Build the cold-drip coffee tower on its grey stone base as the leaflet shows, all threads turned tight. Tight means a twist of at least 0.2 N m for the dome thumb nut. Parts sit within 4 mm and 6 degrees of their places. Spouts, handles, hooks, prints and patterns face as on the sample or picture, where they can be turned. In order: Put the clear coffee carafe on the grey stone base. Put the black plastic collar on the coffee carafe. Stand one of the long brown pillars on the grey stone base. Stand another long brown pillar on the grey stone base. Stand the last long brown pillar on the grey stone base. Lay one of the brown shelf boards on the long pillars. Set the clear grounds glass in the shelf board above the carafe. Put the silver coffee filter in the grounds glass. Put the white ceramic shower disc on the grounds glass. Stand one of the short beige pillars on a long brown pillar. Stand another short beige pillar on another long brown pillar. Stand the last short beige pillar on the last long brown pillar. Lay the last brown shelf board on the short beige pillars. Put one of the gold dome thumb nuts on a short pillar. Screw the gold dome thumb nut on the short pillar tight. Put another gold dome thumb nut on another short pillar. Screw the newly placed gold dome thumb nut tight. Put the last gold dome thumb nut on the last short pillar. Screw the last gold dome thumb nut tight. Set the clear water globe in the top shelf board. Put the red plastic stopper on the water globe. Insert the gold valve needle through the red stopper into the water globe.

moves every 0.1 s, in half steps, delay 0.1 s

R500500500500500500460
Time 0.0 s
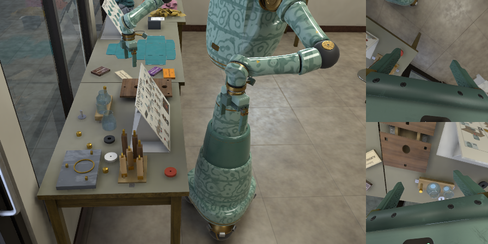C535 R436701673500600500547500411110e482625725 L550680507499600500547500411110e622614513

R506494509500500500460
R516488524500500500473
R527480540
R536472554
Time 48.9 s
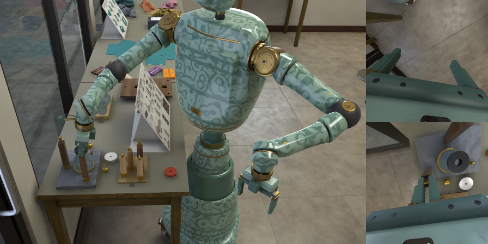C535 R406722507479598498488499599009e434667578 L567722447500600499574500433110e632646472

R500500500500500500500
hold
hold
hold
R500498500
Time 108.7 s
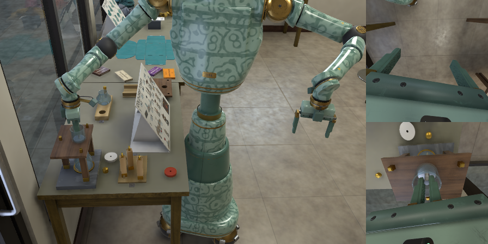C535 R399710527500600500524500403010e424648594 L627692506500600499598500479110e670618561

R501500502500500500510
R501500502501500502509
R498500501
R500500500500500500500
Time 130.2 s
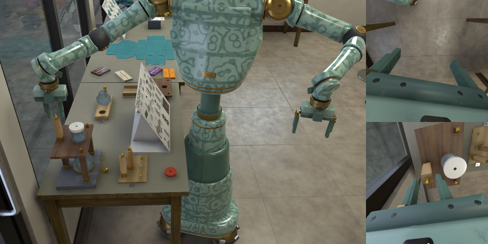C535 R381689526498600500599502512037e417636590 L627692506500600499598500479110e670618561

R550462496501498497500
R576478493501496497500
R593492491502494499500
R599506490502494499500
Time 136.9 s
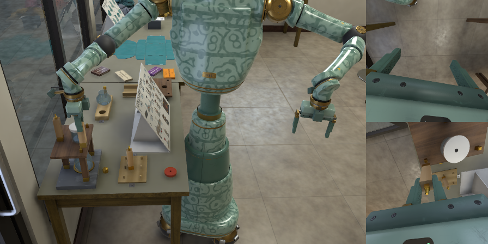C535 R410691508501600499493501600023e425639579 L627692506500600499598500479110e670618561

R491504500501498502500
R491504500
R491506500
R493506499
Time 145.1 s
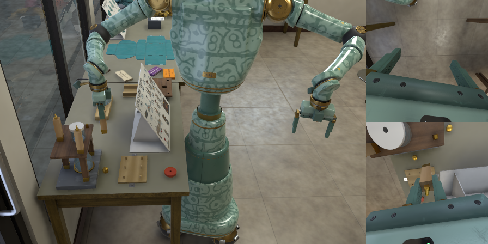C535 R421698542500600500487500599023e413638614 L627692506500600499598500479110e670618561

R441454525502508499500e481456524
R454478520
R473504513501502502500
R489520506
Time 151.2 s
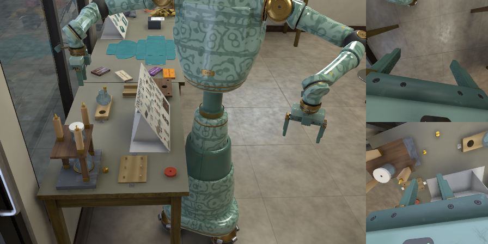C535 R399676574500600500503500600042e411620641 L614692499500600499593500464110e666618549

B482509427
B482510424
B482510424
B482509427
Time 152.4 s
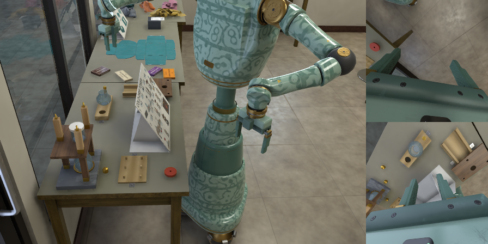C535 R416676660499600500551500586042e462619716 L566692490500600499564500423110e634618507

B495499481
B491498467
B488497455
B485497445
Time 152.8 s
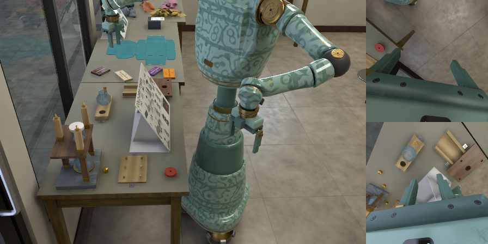C535 R421676676500600500559500581042e473620727 L556692493500600500557500418110e625618504

B482497436
B481497430
B480497426
B479496425
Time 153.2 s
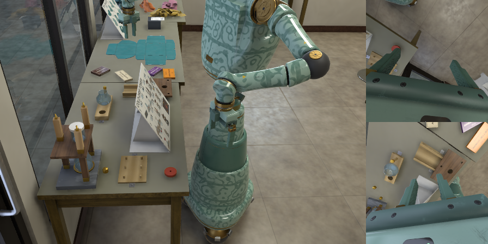C535 R441676710500600500574500567042e502620750 L535692503499600500539500408110e605618500

B479496425
B480497428
B482497433
B484497440
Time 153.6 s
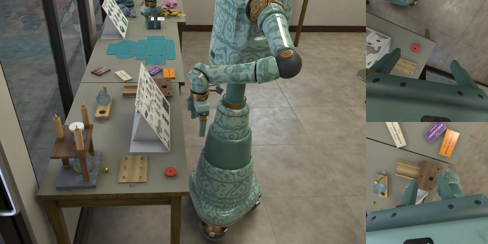C535 R465676738500600500586500551042e528619764 L517692517499600500520500402110e588618500

B487497449
B489498460
B492499473
B496499486
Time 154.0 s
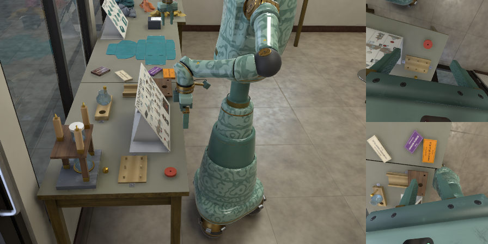C535 R487676756500600500593500538042e558619773 L506692529499600500505500400110e570618502

hold
hold
hold
hold
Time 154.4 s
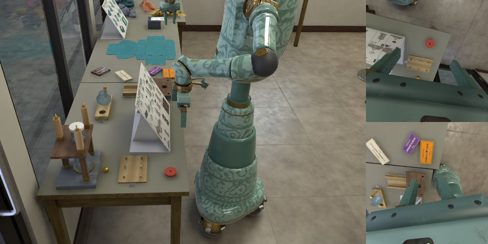C535 R488676757500600500593500537042e559620773 L505692530499600500504500400110e570618503

hold
hold
hold
R499514486
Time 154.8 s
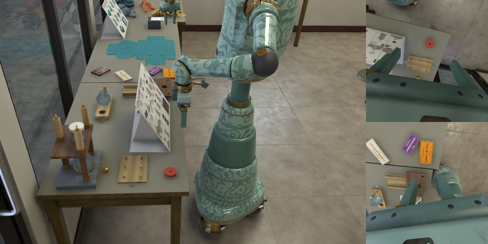C535 R488676757500600500593500537042e559620773 L505692530499600500504500400110e570618503

R501532471
R501550454
R502564442
R500572432
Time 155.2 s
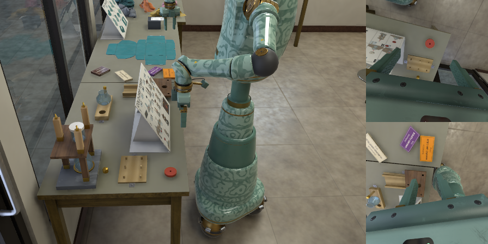C535 R488687748500600501593500537042e557628770 L505692530499600500504500400110e570618503

R499574430
R499574430
R502574432
R502576432e491566453
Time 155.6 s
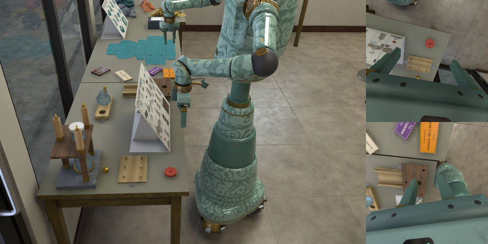C535 R488701734500600501593500537042e554638764 L505692530499600500504500400110e570618503

R499576430
R499574430
R500572432
R502574432500504500500
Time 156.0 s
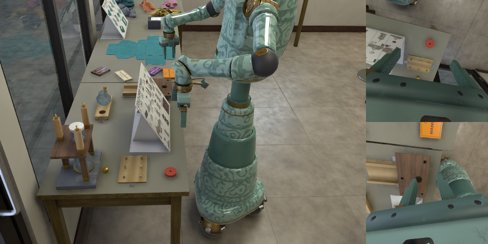C535 R488720717500600501593500537042e551654750 L505692530499600500504500400110e570618503

R501572436500510500500
R501564444500520502500
R501556454500530502500
R501556463498534500500
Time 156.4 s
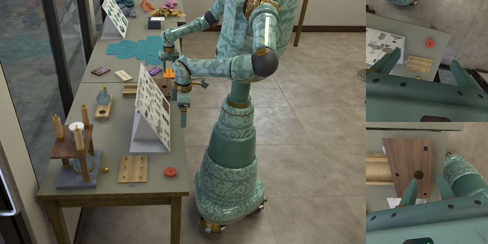C535 R488733706500600501596500527042e550661741 L505692530499600500504500400110e570618503

R501556469498534500500
R500548482500524500500
R500536492500514502500
R500518498
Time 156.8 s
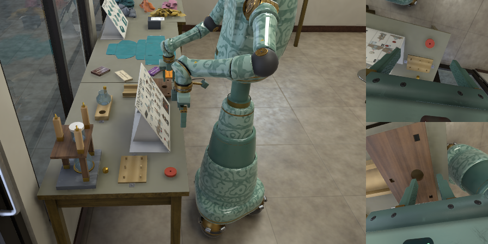C535 R488744701501600500600499506042e549666732 L505692530499600500504500400110e570618503

R502504500500502500500
hold
hold
R502514500
R504530501
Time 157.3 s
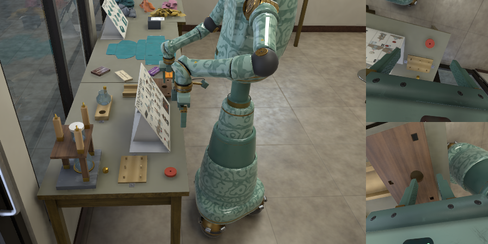C535 R488746700500600500600500504042e549666731 L505692530499600500504500400110e570618503

R504540501500498502500
R502542501
R502536500
R500524500
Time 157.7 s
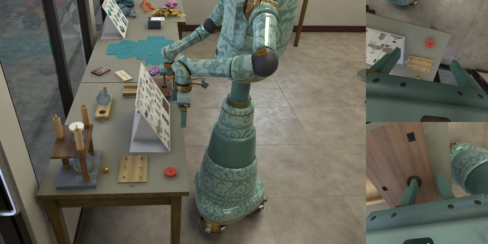C535 R489754700500600500600500505042e548668728 L505692530499600500504500400110e570618503

R500512500
hold
hold
hold
R500500500500500500460
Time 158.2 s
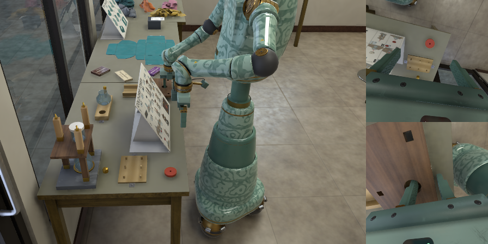C535 R489757700499600500600501505042e548668726 L505692530499600500504500400110e570618503

R500500500498500500460
R500498500498500500471
R500500500500500500500
R500492500
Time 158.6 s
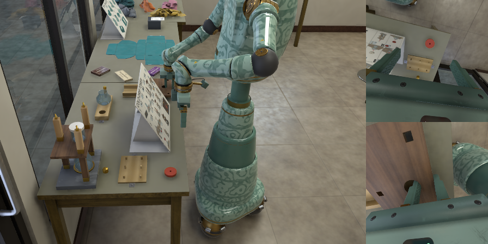C535 R489757700500600500600500505029e548668726 L505692530499600500504500400110e570618503

R500480500
R499462502
R497444503
R493426504
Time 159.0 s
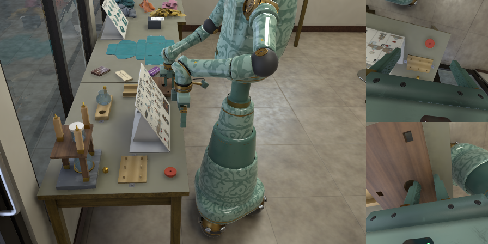C535 R489753700500600500600500505029e549668728 L505692530499600500504500400110e570618503

R488410503e502488526
R483402504
R481398507
R479396507
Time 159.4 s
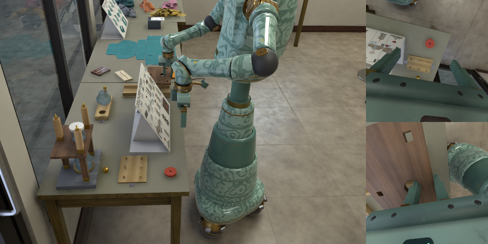C535 R486732701499600500600501505029e548663736 L505692530499600500504500400110e570618503

R479398507
R477398508
R479396507
R479396507
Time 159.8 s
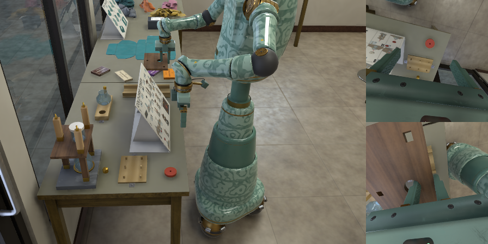C535 R481710703499600500600501505029e542657742 L505692530499600500504500400110e570618503

R479396507e462460520
R479398507
R479396505500498500500
R479396507
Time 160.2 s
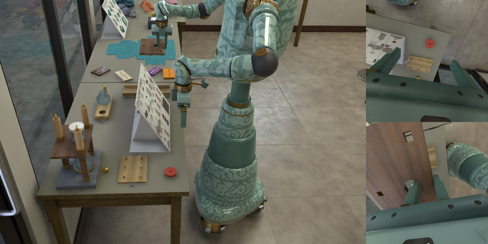C535 R477688704500600500600500505029e533646746 L505692530499600500504500400110e570618503

R479396507
R479396507e460432514
R479396505e463422515
R479400505e465414517
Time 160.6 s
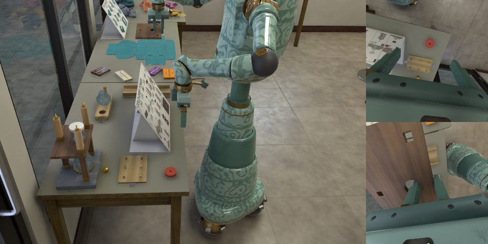C535 R473666706500600500600500506029e525630750 L505692530499600500504500400110e570618503

R481406507e473414515
R485424506e482430511
R490446502e489452505
R494470501e495472503
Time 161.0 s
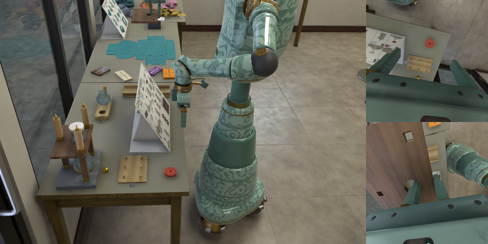C535 R469650707500600500600500505029e520617752 L505692530499600500504500400110e570618503

R498486500
hold
R500498500500500502500
hold
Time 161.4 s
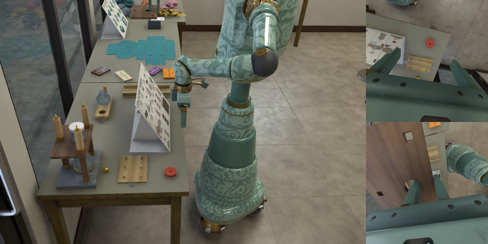C535 R468646707500600500600500505029e520614753 L505692530499600500504500400110e570618503

R502498500
B501501503
B505505511
B511510523
B516515535
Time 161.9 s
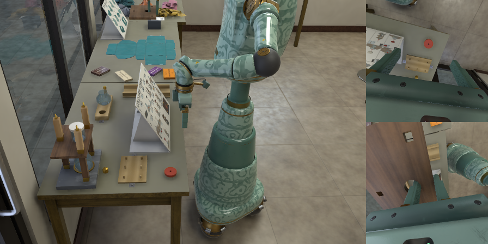C535 R465646702499600499600501508029e514614748 L507692526499600499508500400110e572618500

B520520546
B523523552
B525525556
B525526558
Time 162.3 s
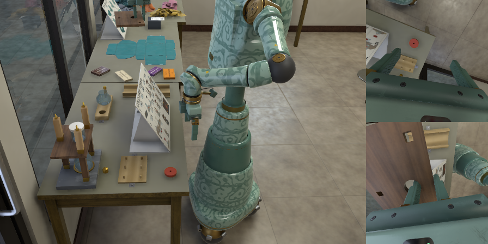C535 R449646676500600500598500521029e496614733 L514692507499600500521500402110e581618492

B524525557
B523523552
B520520545
B516516536
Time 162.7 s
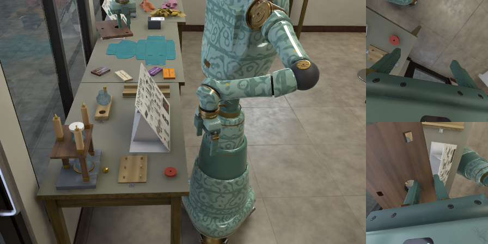C535 R434646638500600500592500539029e467614699 L529692484499600500538500408110e599618481

B511511524
B506505512
B503501506
B505502509
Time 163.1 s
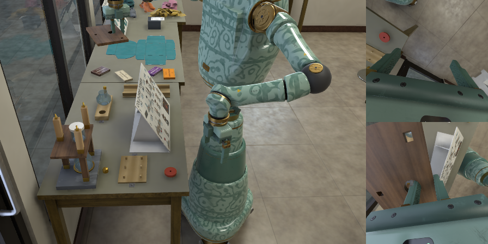C535 R431646628500600500590500543029e462614690 L533692478499600500542500409110e603618479

B510504517
B515506526
B520508534
B523509540
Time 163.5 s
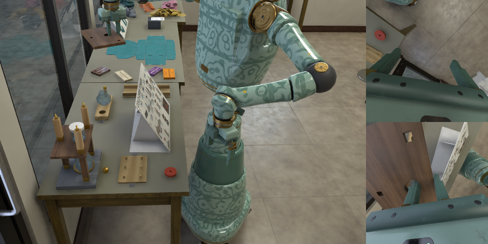C535 R426646613500600500587500550029e451614677 L539692472499600499549500413110e609618477

B525510544
B527511547
B528512548
B527512548
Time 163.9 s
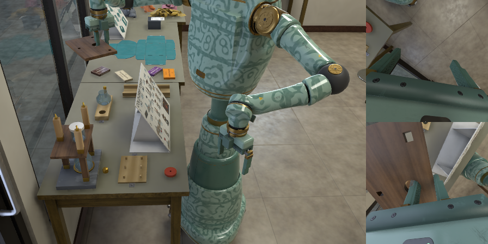C535 R418646585500600500579500561029e435614652 L550692461500600499561500421110e619618475

B526511546
B524510542
B521508537
B517507530
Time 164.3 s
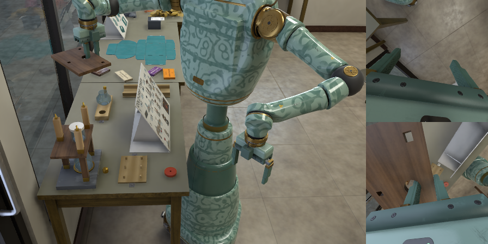C535 R415646557500600500570500571029e423614626 L562692451500600500571500429110e628618475

B513505523
B508503514
B504501506
hold
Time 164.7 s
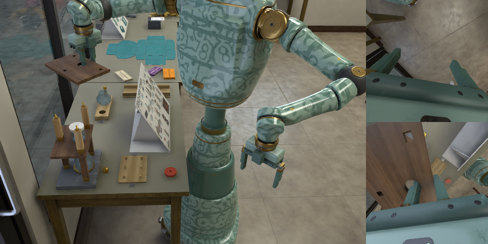C535 R415646547500600500567500574029e419614616 L567692448500600500574500433110e632618475

hold
hold
hold
hold
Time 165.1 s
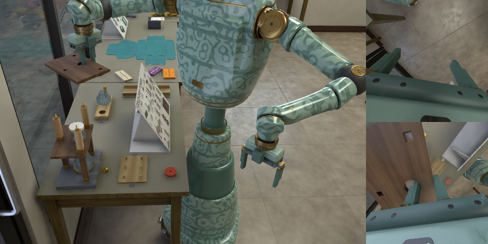C535 R415646548500600500567500574029e419614616 L566692448500600499574500432110e631618475

hold
hold
hold
R502506501e497494505 L500508500e500508500
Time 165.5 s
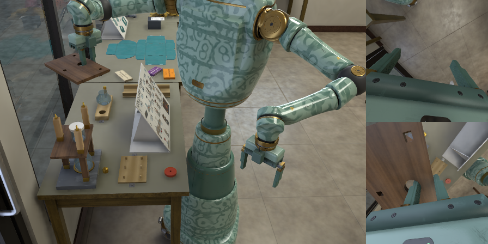C535 R415646548500600500567500574029e419614616 L566692448500600499574500432110e631618475

R502520501e495494509 L500522500e500520500
R500534500e495504509 L502534501e498532499
R499544502e496516507 L502544501e498538499
R500546500e497522505 L500546500e497540498
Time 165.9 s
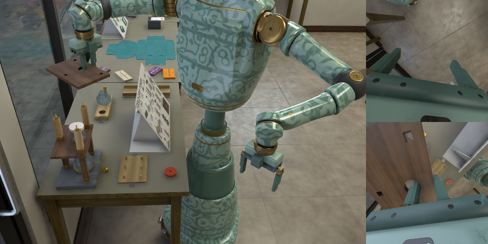C535 R415654548500600500567500574029e418615618 L566699448500600499574500432110e631624475

R500536500e496522502 L500538500e499534497
R500536500e496526502 L502538501e499536497
R502538501500500500500e496530502 L502540501e499538497
R501536503e496532500 L502538501e499538497
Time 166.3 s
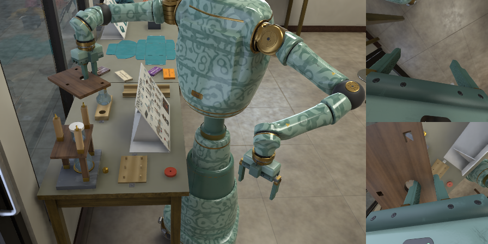C535 R415663548500600500567500574029e417621619 L566709448500600499574500433110e631632474

R500540500e496534502 L500542500e499540497
R500540500e496534502 L500542500e499538497
R502538501e496532502 L500540500e499536497
R502536501e496530502 L502536501e499534497
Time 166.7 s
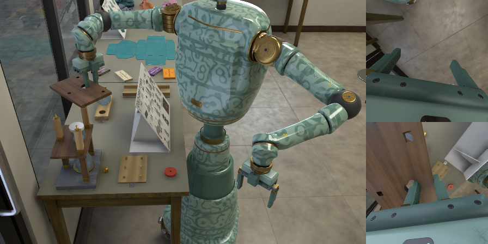C535 R415671548500600500567500574029e417627619 L566717448500600499574500433110e631639474

R499528502e496526502 L502530501e502530497
R499516502e496516502 L502518501e502522497
R502502501
hold
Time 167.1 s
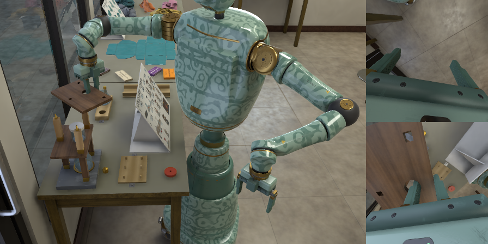C535 R415676548500600500567500574029e416632619 L566722448500600499574500432110e631645473

hold
hold
L500500500
R492500493
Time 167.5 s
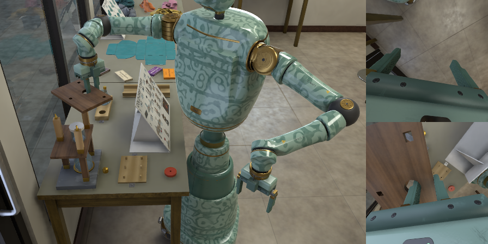C535 R415676548500600500567500574029e416632619 L566722448500600499574500432110e631645473

R475500483
R461498472499510502500
R454500467499530502500
R454502467499548502500
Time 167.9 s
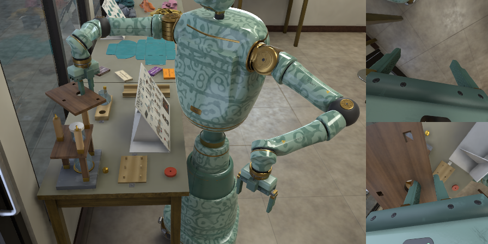C535 R409676543500600500571500570029e416632615 L566722448500600499574500432110e631645473

R459504471499558502500
R465508474499560502500
R468514476499562502500
R475522480499556502500
